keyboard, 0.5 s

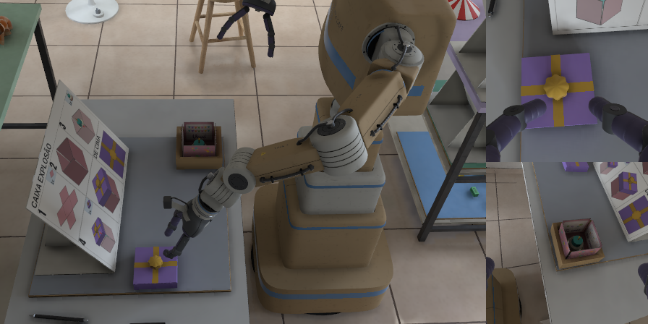R 51 903 1281, -30 68 -67, -96 -20 21, 126, tips 0 -74 146, 0 74 147. L -124 1092 744, -55 84 -3, -4 1 100, 38, tips 0 28 146, 0 -27 146. Base. Camera 1203, 3 73 68, 100 -5 0

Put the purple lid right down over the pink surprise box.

L> a2 s16 q2 j1
